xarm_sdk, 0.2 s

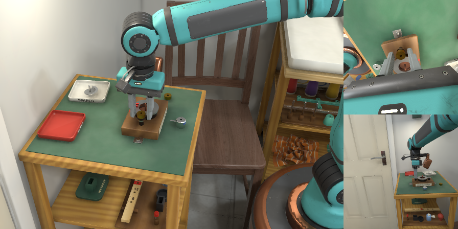R 681 61 908, 0 0 -100, 99 -17 0, 33. Camera 592 865 1523, 1 -79 -61, -100 -4 3
arm.set_servo_cartesian([680.8, 60.6, 907.5, 180.0, -0.1, 80.3])
arm.set_gripper_position(257)

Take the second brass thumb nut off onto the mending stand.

arm.set_servo_cartesian([680.7, 61.1, 907.9, 180.0, -0.1, 47.8])
